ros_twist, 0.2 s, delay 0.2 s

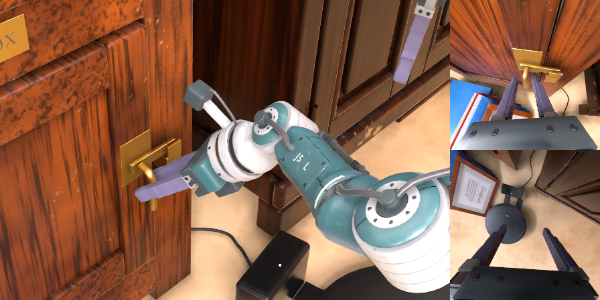R 341 14 441, 5 12 -99, 38 -92 -9, 80. L 491 335 322, 71 22 -67, 29 -96 0, 31. Camera -37 789 999, 50 -56 -66, -72 -69 4

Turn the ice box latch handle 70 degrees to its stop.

right_twist: {linear: {x: 0.000, y: 0.000, z: 0.000}, angular: {x: 0.00, y: 0.00, z: 0.00}}
right_gripper: {position: 0.080}
left_twist: {linear: {x: -0.003, y: 0.001, z: 0.000}, angular: {x: 0.00, y: 0.00, z: 0.00}}
left_gripper: {position: 0.008}
